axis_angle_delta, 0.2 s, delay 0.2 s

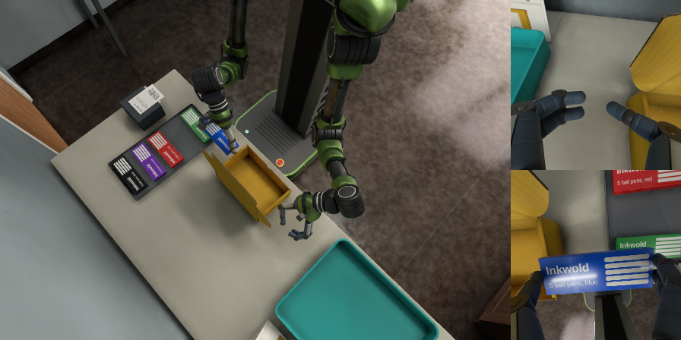R 447 40 907, 17 -2 -98, -5 -100 1, 126, tips 0 -82 140, 12 82 141, -12 83 140. L 514 438 902, 72 -2 -69, -2 -100 1, 26, tips 0 22 130, 12 -21 130, -12 -22 130. Base. Camera 708 470 1943, -24 -22 -94, -72 70 2

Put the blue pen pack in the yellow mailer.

right position: -0.2 11.7 -0.1; rotation: 0.87 0.40 0.29 0.4; thumb: 0.0 2.5 0.8; index: 0.0 -2.8 0.9; middle: 0.0 -1.3 0.5
left position: 0.0 0.0 0.0; gripper: 2.7; thumb: 0.0 0.0 0.0; index: 0.0 0.0 0.0; middle: 0.0 0.0 0.1
base: 0.0 0.0 0.0
